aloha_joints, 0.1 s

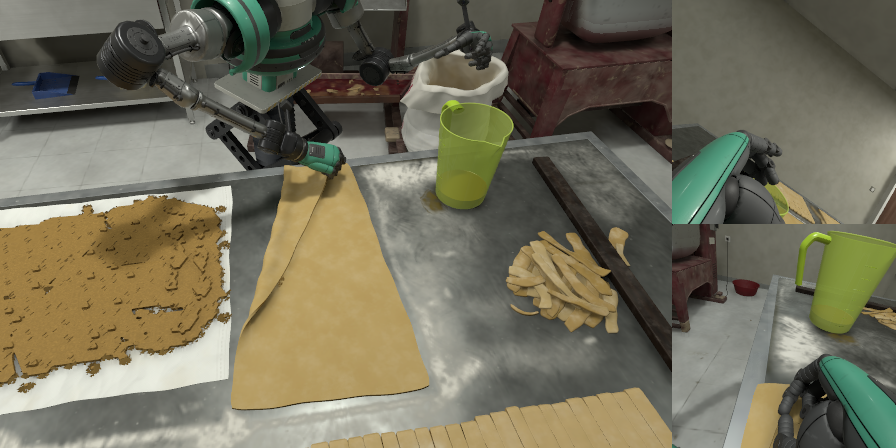R joints -13 108 -22 139 122 2 -21, 319 -168 19, -12 43 -89, 87 48 12, 0, tips 15 37 106, 19 50 109, 6 45 63, -10 43 56, -22 42 51. L joints 29 14 3 105 100 -63 14, 518 85 288, -18 -98 -4, -91 18 -38, 84, tips 15 12 123, 18 -105 124, 5 -68 115, -13 -77 119, -27 -87 108. Torso joints 219. Camera 901 -980 783, -41 59 -70, 82 57 -1
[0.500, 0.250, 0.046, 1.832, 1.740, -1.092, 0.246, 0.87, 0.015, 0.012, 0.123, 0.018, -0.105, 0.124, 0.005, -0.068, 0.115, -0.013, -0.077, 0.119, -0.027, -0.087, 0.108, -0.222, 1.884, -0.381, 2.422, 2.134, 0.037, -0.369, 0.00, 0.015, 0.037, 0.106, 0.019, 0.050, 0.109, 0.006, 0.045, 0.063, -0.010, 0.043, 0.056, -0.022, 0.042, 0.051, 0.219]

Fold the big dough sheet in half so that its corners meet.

[0.499, 0.250, 0.047, 1.832, 1.741, -1.092, 0.246, 0.74, 0.015, 0.012, 0.123, 0.016, -0.106, 0.124, 0.006, -0.044, 0.078, -0.010, -0.039, 0.070, -0.021, -0.038, 0.067, -0.228, 1.888, -0.377, 2.424, 2.136, 0.040, -0.369, 0.00, 0.020, 0.053, 0.097, 0.022, 0.035, 0.096, 0.006, 0.045, 0.063, -0.011, 0.042, 0.056, -0.021, 0.041, 0.051, 0.219]
